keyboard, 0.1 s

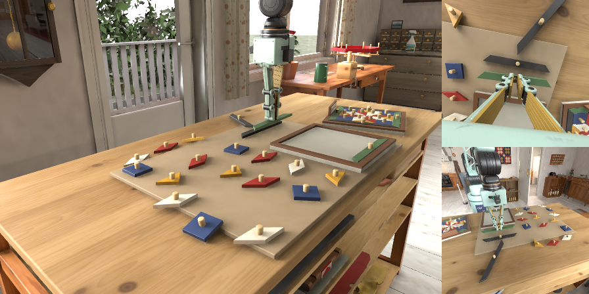R 165 288 1103, 0 100 0, 64 0 77, 11. Camera 1198, -1 35 94, 100 2 0

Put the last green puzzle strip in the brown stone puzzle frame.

> d3 r6 s3 q7 x11
